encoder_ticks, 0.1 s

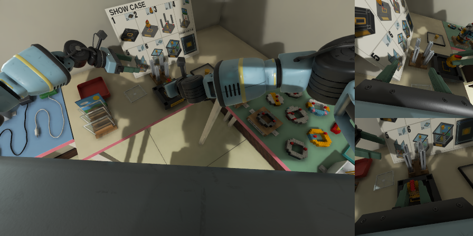R joints 117 12 -119 91 -159 38 92, 613 60 83, 66 47 -58, 58 -82 0, 23. L joints 95 47 -77 72 -60 37 -55, 688 232 116, 49 -68 -54, -82 -58 -1, 80. Torso joints 398. Base. Head 3 60. Camera 184 3 525, 50 3 -87, 5 -100 0
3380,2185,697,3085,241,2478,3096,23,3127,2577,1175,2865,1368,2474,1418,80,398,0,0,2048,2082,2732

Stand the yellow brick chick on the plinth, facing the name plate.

3376,2184,698,3083,238,2479,3096,13,3127,2577,1175,2864,1368,2474,1418,80,398,0,0,2048,2083,2731
